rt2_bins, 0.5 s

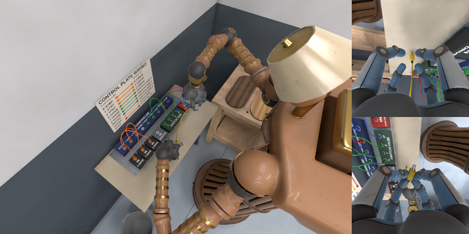R 464 -75 370, 0 -1 -100, -64 77 -1, 13, tips 0 -18 176, 15 7 175, 2 14 175, -16 -5 175. L 491 119 79, 8 -49 -87, 59 72 -36, 43, tips 0 31 179, 31 0 179, 0 -31 179, -31 0 179. Base. Camera 230 510 1221, 28 -46 -84, -86 -50 -1

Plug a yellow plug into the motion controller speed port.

0 128 128 128 128 128 128 255 128 128 128 128 128 128 128 128 128 128 128 128 135 106 113 129 128 128 199 128 128 128 128 128 128 128 128 128 128 128 128 128 128 128
